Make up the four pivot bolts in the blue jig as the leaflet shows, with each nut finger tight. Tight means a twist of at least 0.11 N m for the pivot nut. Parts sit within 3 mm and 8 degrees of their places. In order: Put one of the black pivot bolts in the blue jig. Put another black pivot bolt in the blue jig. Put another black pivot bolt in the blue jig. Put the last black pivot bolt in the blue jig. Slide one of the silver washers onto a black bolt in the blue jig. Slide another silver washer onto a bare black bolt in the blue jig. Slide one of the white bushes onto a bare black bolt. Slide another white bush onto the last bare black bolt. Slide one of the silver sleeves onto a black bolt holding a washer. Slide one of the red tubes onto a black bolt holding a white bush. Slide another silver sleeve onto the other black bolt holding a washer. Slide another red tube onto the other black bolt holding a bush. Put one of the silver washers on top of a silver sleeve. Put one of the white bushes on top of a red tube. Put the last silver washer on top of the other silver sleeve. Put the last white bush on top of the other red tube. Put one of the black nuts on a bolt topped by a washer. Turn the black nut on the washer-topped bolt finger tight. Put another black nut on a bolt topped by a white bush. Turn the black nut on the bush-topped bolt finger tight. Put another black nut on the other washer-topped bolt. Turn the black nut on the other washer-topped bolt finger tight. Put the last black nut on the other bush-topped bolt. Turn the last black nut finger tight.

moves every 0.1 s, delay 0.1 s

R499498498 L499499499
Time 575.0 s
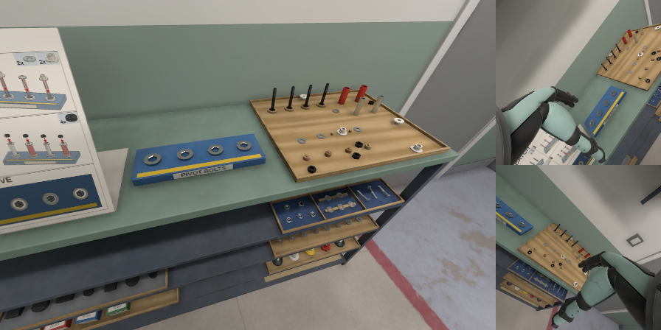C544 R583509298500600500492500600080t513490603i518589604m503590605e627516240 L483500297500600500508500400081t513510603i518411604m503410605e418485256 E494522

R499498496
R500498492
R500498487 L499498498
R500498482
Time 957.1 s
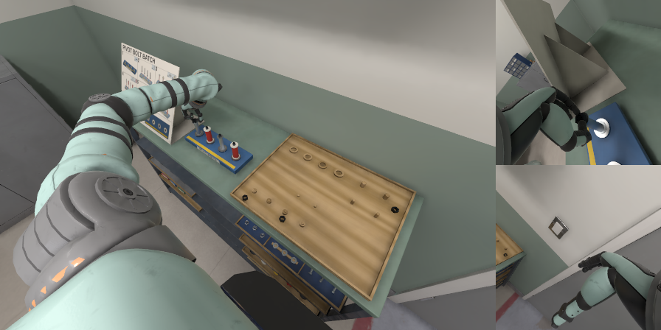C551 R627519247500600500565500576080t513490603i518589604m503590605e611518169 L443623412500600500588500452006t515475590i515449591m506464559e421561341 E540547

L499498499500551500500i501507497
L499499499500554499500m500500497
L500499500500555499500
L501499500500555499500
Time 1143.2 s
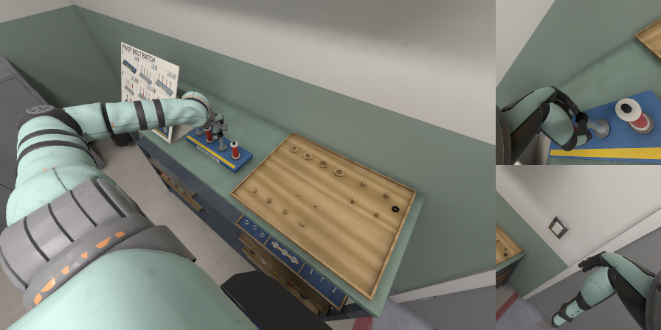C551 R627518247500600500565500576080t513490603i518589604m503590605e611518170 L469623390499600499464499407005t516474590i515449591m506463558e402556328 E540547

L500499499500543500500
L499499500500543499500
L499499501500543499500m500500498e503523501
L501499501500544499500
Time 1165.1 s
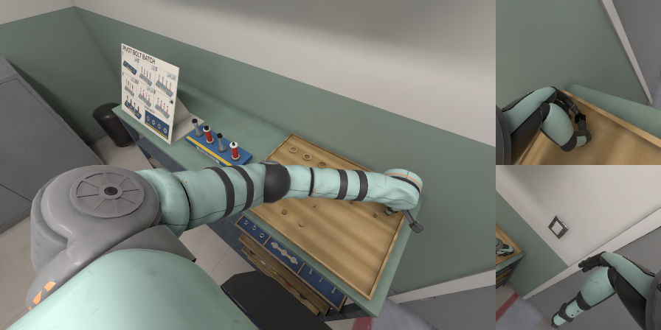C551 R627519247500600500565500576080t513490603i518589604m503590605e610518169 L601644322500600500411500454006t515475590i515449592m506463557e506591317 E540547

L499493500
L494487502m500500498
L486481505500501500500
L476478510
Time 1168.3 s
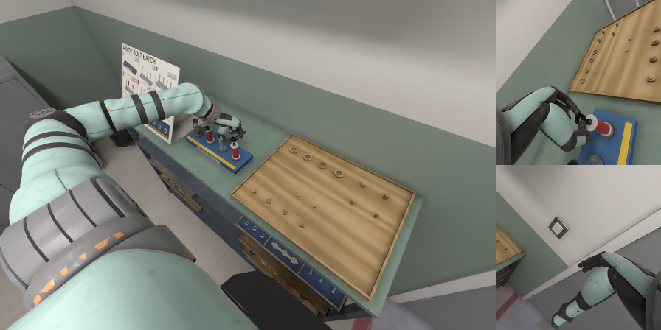C551 R627519247500600500565500576080t513490603i518589604m503590605e611518169 L483618379500600499405500470006t515475590i515449592m506463554e404561329 E540547

hold
hold
hold
L500499499
hold
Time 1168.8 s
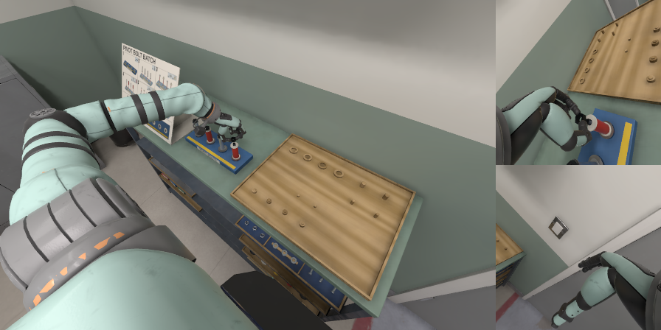C551 R627519247500600500565500576080t513490603i518589604m503590605e611518169 L483618379500600499405500470006t515475591i515449591m506463554e404561329 E540547

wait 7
L500503499
L500507499
L499505499
L499502499
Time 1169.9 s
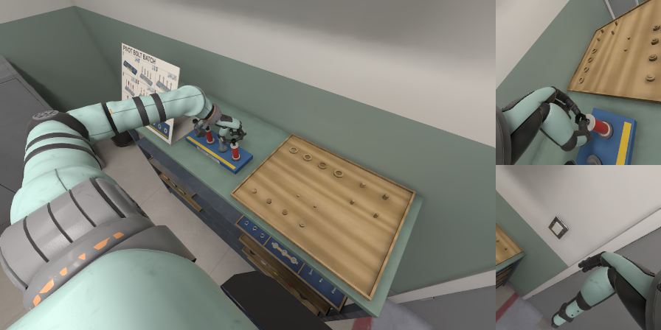C551 R627519247500600500565500576080t513490603i518589604m503590605e611518169 L483621379500600499405500470006t515475591i515449591m506463554e405563329 E540547

L499501499
L500501499
L500500499
hold
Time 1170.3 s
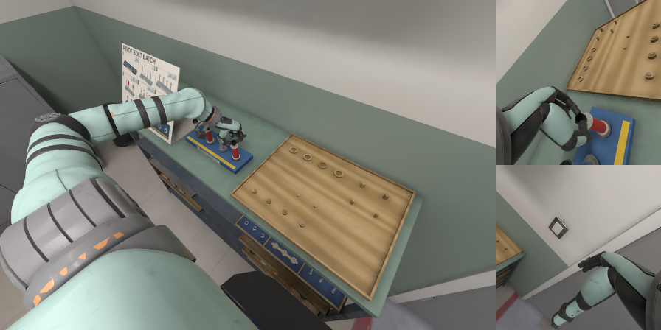C551 R627519247500600500565500576080t513490603i518589604m503590605e611518169 L483622378500600499405500470006t515475591i515449591m506463554e405564329 E540547

hold
L499499499500519500500
L500499499500539500500
L501499499500545500500
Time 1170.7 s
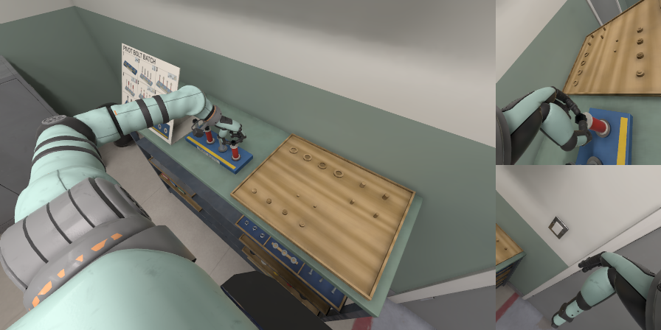C551 R627519248500600500565500576080t513490603i518589604m503590605e611518170 L483622379500600499400500499006t515475591i515449591m506463554e409568331 E540547

L501499499500545500500
L501498498500545500500
L500498498500542500500
L500498499501526500500
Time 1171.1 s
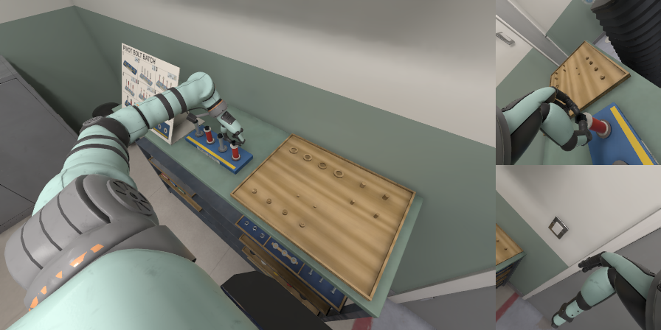C551 R627519247500600500565500576080t513490603i518589604m503590605e611518169 L483622378501600500421501562006t515475591i515449591m506463554e422573338 E540547

L500498499501509501500
L499498498500502501500
hold
hold
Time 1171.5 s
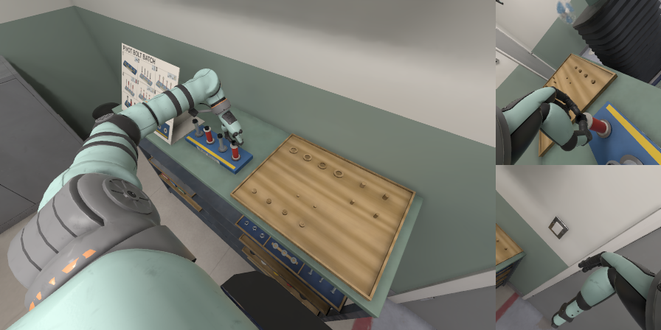C551 R627519247500600500565500576080t513490603i518589604m503590605e611518169 L483622378500600500427500568006t515475591i515449591m506463554e424573340 E540547

Lt500497499i500503499
Lt500499500i500501500
Lt500501500i500499500
Lt500502500i500499500
Lt500502500i500498499
Lt500503500i500497499
Lt500503500i500497500
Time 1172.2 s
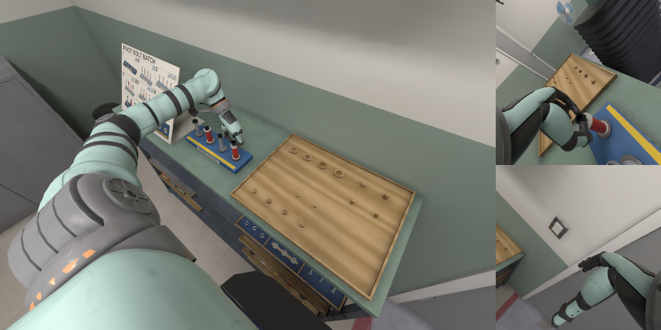C551 R627519247500600500565500576080t513490603i518589604m503590605e611518169 L483622378500600500427500568009t515477591i515447591m506463554e424573340 E540547

Lt499501499i499496500m500500502
L499499499500496500500m500500505
L499499499500477500500
L499498500500456500500m499500505
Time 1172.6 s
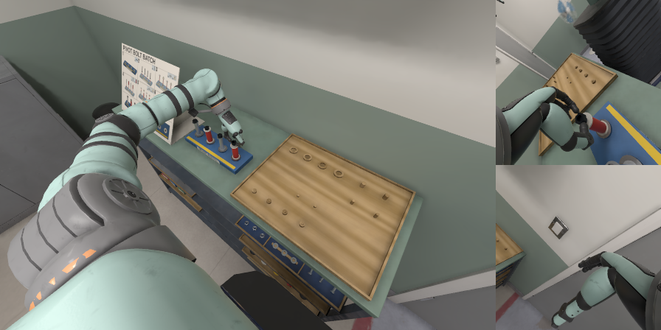C551 R627519247500600500565500576080t513490603i518589604m503590605e611518169 L483622378500600500421500562013t515479590i514443591m506463557e420573338 E540547

L499498500500447500500
L498498500501446500500m500500503
L499498500501447499500e473475484
L500498500501448499500m500500501e482472490
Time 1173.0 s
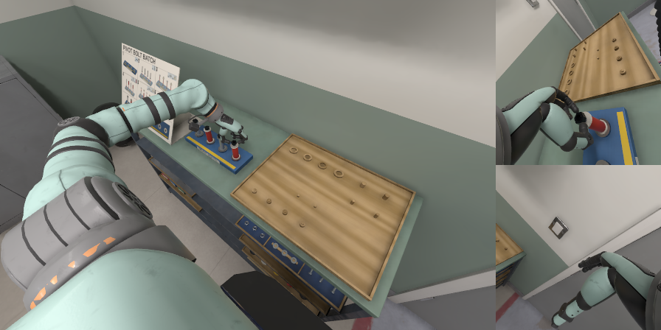C551 R627519247500600500565500576080t513490603i518589604m503590605e611518169 L483622379498600500401498487013t515479590i514443591m505463562e406564330 E540547

L500498498500450499500e491485494
L501497498500453499500e495508494
L500498499501451499500
L498498500502447500500
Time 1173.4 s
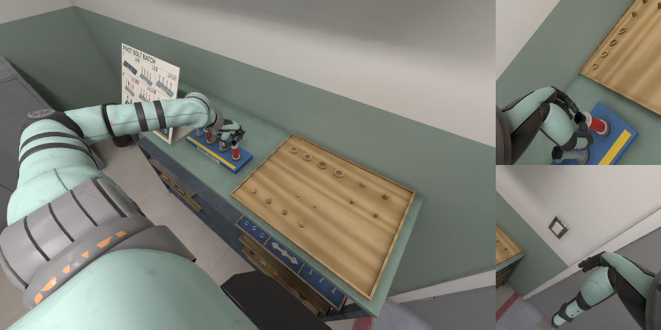C551 R627519247500600500565500576080t513490603i518589604m503590605e611518170 L483622378499600498437497423013t515479590i514443591m505463562e404564328 E540547

L499496501502460500500
L500496500502482500500
hold
hold
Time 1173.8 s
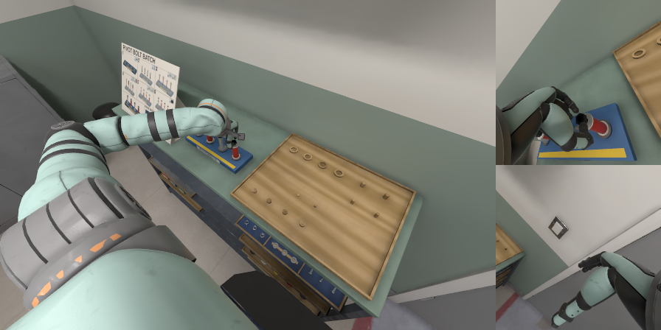C551 R627519247500600500565500576080t513490603i518589604m503590605e611518169 L482621378500600500478500402013t515479590i514443591m505463562e407569330 E540547

hold
Lt500495500i500504500
hold
Li500504500
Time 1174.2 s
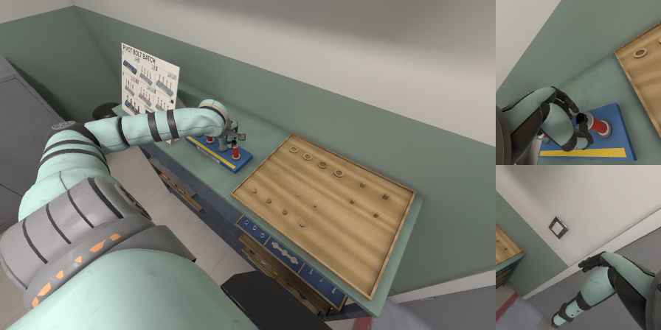C551 R627519247500600500565500576080t513490603i518589604m503590605e611518169 L483621378500600500478500402010t515477590i514444591m505463562e407569330 E540547

Lt500499500i501505500
Lt500503500
Lt500502500i500501500
Lt500498499i500501499m500500499
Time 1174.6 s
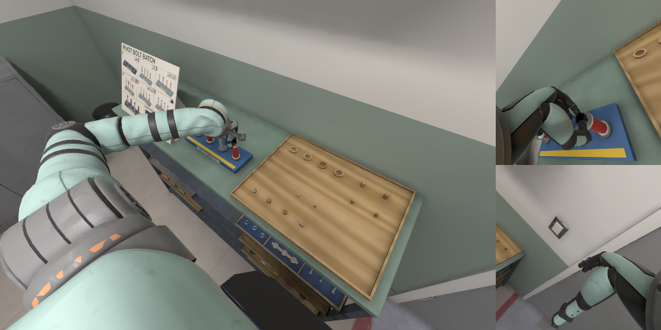C551 R627519247500600500565500576080t513490603i518589604m503590605e611518169 L483621379500600500478500402008t515476591i515448592m505463562e407569330 E540547

Lt500494498i500503498m500500497
Lt500494497i501505497
Lt500494498i501507497m500500497
L500499499500515500500m500500497
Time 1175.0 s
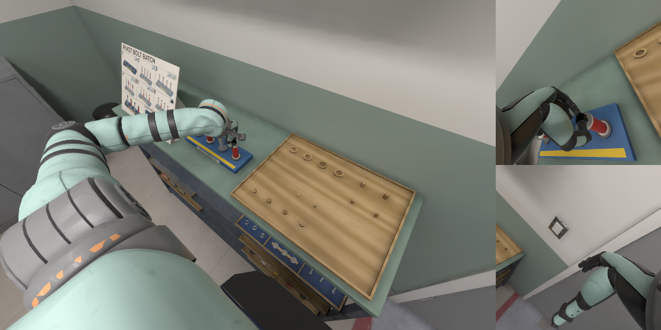C551 R627519247500600500565500576080t513490603i518589604m503590605e611518169 L483621378500600500478500402006t515475590i515449591m505463559e407569330 E540547

L500500499499537500500t501494498
L500500499499549500500m500500497e489477495
L500499499500551499500
L499499501501550499500e501495502
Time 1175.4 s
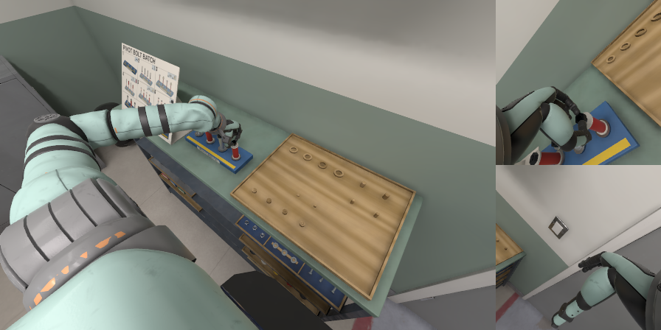C551 R627519247500600500565500576080t513490603i518589604m503590605e611518170 L483622378499600499429498429006t515475590i515449591m505463556e404561329 E540547

L499499502501550499500m500500498
L501499500500552499500
L501498498499554499500
L501498498499555499500m500499498
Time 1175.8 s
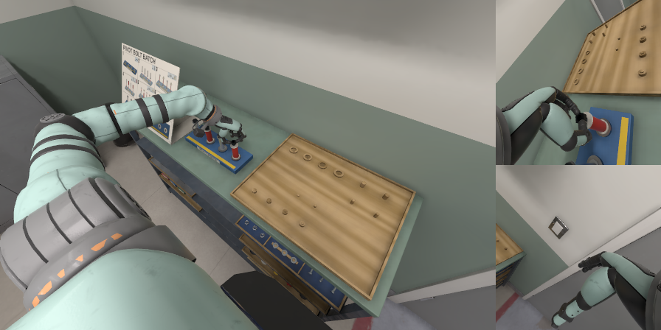C551 R627519248500600500565500576080t513490603i518589604m503590605e611518169 L483622379499600500400499500006t515475590i515449591m505463554e410569332 E540547

L501499498500555499500
L500498498500546500500
L500498499500525501500
hold
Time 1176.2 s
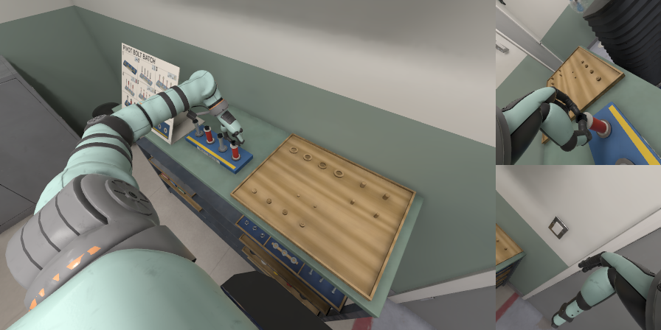C551 R627519247500600500565500576080t513490603i518589604m503590605e611518169 L483622378500600500425500566006t515475590i515449591m505462552e423573339 E540547

hold
hold
Lt500496498i501504498
Lt500499500i500501500
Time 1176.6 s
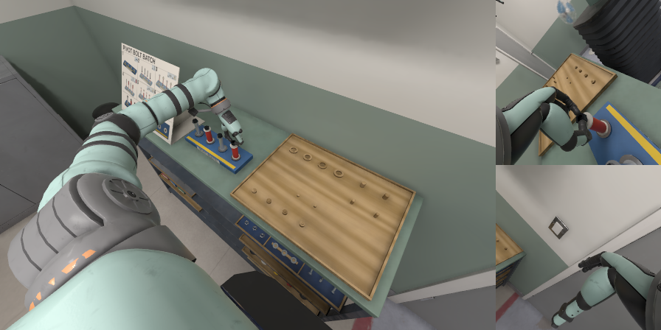C551 R627519247500600500565500576080t513490603i518589604m503590605e611518169 L483622378500600500426500568006t515475590i515449591m505462552e424573340 E540547

Lt500501500i500499500
Lt500502500i500498500
Lt500503500i500498499
Lt500503501i500497500
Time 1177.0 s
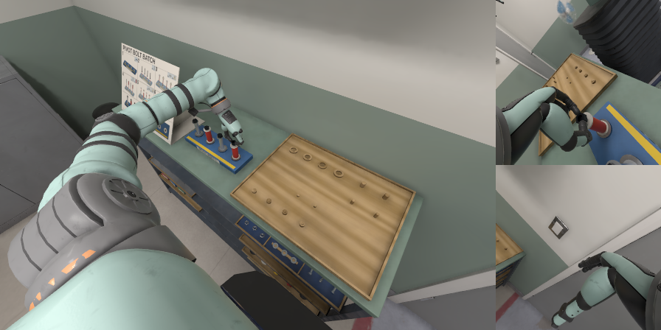C551 R627519247500600500565500576080t513490603i518589604m503590605e611518169 L483622378500600500426500568009t515476590i515448591m505462552e423572340 E540547

Lt500502500
Li500497501m500500502
L500499499500492500500t499500499i499498500m500501505
L500499499500470500500t499500500
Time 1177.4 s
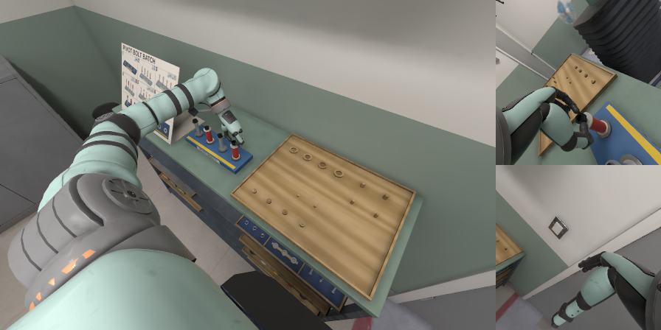C551 R627519247500600500565500576080t513490603i518589604m503590605e611518169 L483622378500600500425500566013t515479591i515444591m505462553e422573339 E540547

L498499499500452500500m500500505
L498498499501447499500i500499500m500500505
L498498500501446499500
L498498500500447500500m500500503e477471487
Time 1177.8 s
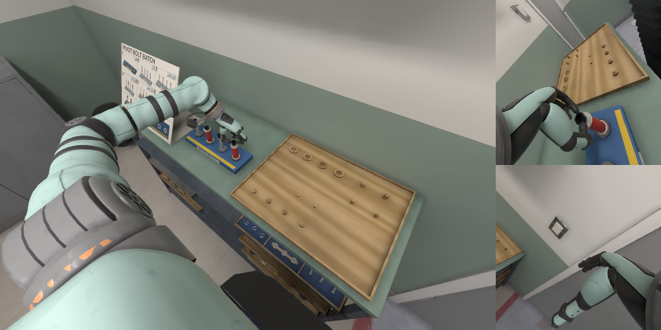C551 R627519247500600500565500576080t513490603i518589604m503590605e611518169 L483622378499600500400499501013t514478591i514443591m505463560e408566331 E540547

L500498500501449500500m500500502
L501499498501452499500e492491494
L501498498500453498500e497516494
L499498500501449499500
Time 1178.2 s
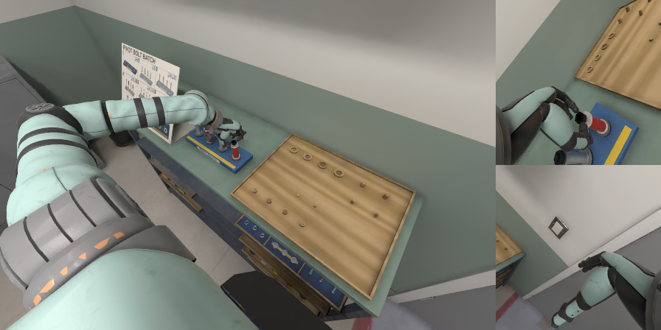C551 R627519248500600500565500576080t513490603i518589604m503590605e611518169 L483622378499600498427498432013t514478591i514443591m505463562e403562328 E540547

L498497500502449500500
L499497500502467500500
L500497500502487500500
L500498500501497501500
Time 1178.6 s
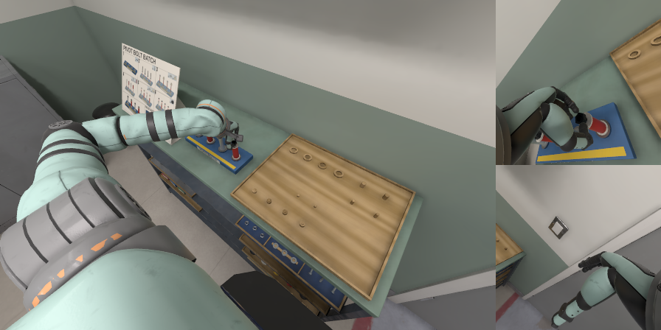C551 R627519248500600500565500576080t513490603i518589604m503590605e611518169 L483622379501600499477500403013t514478591i514443591m505463562e407569330 E540547

hold
hold
Lt500498500i500502500
Lt500495500i500505500
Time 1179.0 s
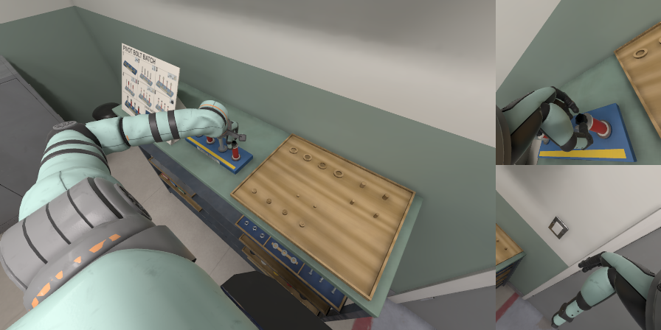C551 R627519247500600500565500576080t513490603i518589604m503590605e611518169 L483622379500600500478500402012t514478591i514443591m505463562e408570330 E540547

hold
Li500505500
Lt500503500i501505500
Lt500502499i500501499
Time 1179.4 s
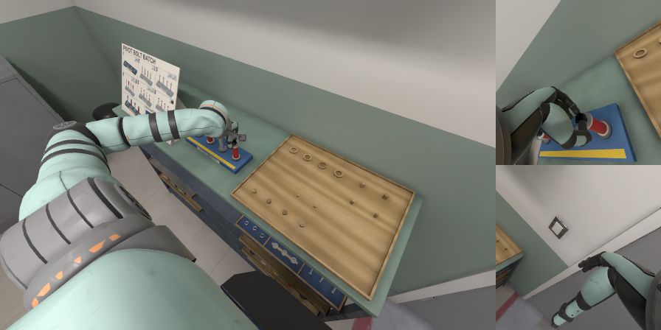C551 R627519247500600500565500576080t513490603i518589604m503590605e611518169 L483622379500600500478500402007t514475591i515448592m505463562e408570330 E540547

Lt500498498i500502498m500500498
Lt501493497i501503497m500500497
L499499499500503500500i501505498
L499499499499521500500t501494498i501506498m500500497
